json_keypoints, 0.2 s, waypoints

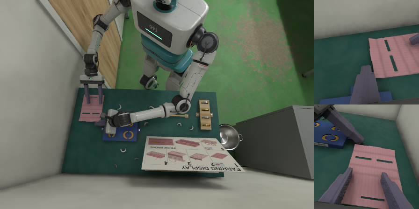R 575 -139 18, 66 50 -56, 60 -80 0, 66. L 664 -25 19, 46 -61 -64, -80 -60 0, 0. Base. Camera 560 337 892, -24 -17 -96, -62 78 2
{"right": {"points": [495.6, -199.0, 84.9, 549.4, -104.6, 18.2, 601.2, -173.1, 18.4]}, "left": {"points": [608.5, 49.1, 95.8, 656.1, -30.7, 19.1, 672.1, -18.6, 19.1]}, "base": [0.0, 0.0, 0.000]}

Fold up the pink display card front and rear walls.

{"right": {"points": [495.6, -199.1, 79.5, 548.1, -105.7, 10.5, 599.9, -174.2, 10.7]}, "left": {"points": [601.0, 42.3, 101.5, 647.9, -37.2, 24.1, 664.6, -24.5, 24.1]}, "base": [0.0, 0.0, -0.001]}
